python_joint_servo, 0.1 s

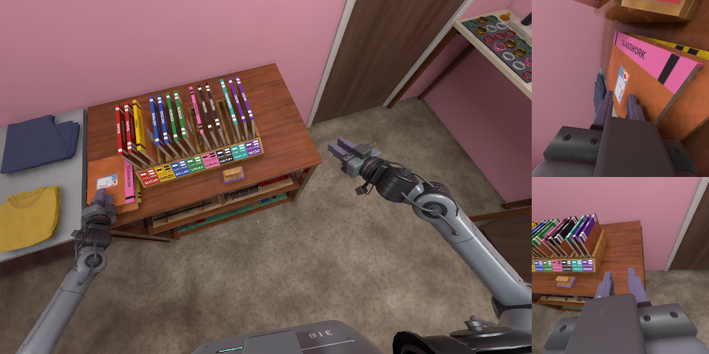R joints -16 55 3 131 -25 -28 61, 496 -273 257, 84 33 -43, 37 -93 0, 28. L joints -16 52 -11 85 16 -10 -31, 510 587 62, 89 26 -36, -35 -11 -93, 27. Torso joints 462. Base. Camera 215 -8 789, 36 -5 -93, -14 -99 0
right.servo_j([-0.286, 0.952, 0.047, 2.284, -0.443, -0.491, 1.072])
right.gripper.move(0.028)
left.servo_j([-0.285, 0.911, -0.198, 1.477, 0.280, -0.183, -0.548])
left.gripper.move(0.027)
torso.move(0.462)
base.move(0.000, 0.000, 0.000)

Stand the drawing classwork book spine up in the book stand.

right.servo_j([-0.288, 0.953, 0.049, 2.284, -0.444, -0.489, 1.073])
left.servo_j([-0.284, 0.907, -0.201, 1.476, 0.277, -0.187, -0.548])
left.gripper.move(0.028)
